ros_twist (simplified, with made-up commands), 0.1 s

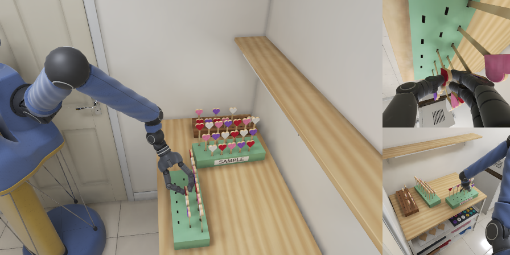R 148 -936 178, -18 -64 -74, 71 -61 35, 9, tips 0 -16 176, 15 16 179, -15 17 179. Base. Camera -531 -1324 1119, 70 37 -61, 47 -88 0

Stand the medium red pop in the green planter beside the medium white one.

twist: {linear: {x: -0.001, y: 0.001, z: 0.049}, angular: {x: 0.00, y: 0.00, z: 0.00}}
gripper: {position: 0.015}
thumb: {thumb_x: 0.000, thumb_y: -0.024, thumb_z: 0.001}
index: {index_x: 0.000, index_y: 0.019, index_z: 0.002}
middle: {middle_x: 0.000, middle_y: 0.018, middle_z: 0.002}
cmd_vel: {linear: {x: 0.000, y: 0.000}, angular: {z: 0.00}}
